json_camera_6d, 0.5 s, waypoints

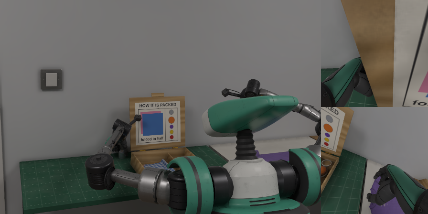R 326 84 1614, -9 95 29, -4 -29 96, 31, tips 15 15 124, 15 78 125, 6 43 74, -10 40 66, -22 39 60. L -177 208 1711, 23 81 54, 70 25 -67, 19, tips 15 -22 124, 15 -70 125, 7 -43 74, -10 -40 66, -21 -39 60. Base. Camera 1502, 8 -96 -28
{"right": {"position": [0.326, 0.084, 1.614], "rotation": [-0.995, -0.071, -0.064, -0.040, -0.293, 0.955], "gripper": 0.031, "thumb": [0.015, 0.015, 0.124], "index": [0.015, 0.078, 0.125], "middle": [0.006, 0.043, 0.074], "ring": [-0.010, 0.040, 0.066], "little": [-0.022, 0.039, 0.060]}, "left": {"position": [-0.177, 0.208, 1.711], "rotation": [0.675, -0.530, 0.513, 0.702, 0.248, -0.668], "gripper": 0.019, "thumb": [0.015, -0.022, 0.124], "index": [0.015, -0.070, 0.125], "middle": [0.007, -0.043, 0.074], "ring": [-0.010, -0.040, 0.066], "little": [-0.021, -0.039, 0.060]}, "base": [0.000, 0.000, 0.000]}

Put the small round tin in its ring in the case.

{"right": {"position": [0.326, 0.084, 1.614], "rotation": [-0.995, -0.071, -0.064, -0.040, -0.293, 0.955], "gripper": 0.031, "thumb": [0.015, 0.015, 0.124], "index": [0.015, 0.079, 0.126], "middle": [0.006, 0.044, 0.074], "ring": [-0.010, 0.040, 0.065], "little": [-0.022, 0.040, 0.059]}, "left": {"position": [-0.180, 0.189, 1.696], "rotation": [0.665, -0.530, 0.526, 0.714, 0.246, -0.655], "gripper": 0.003, "thumb": [0.016, -0.037, 0.121], "index": [0.017, -0.056, 0.122], "middle": [0.007, -0.043, 0.069], "ring": [-0.010, -0.040, 0.061], "little": [-0.020, -0.041, 0.055]}, "base": [0.000, 0.000, 0.000]}
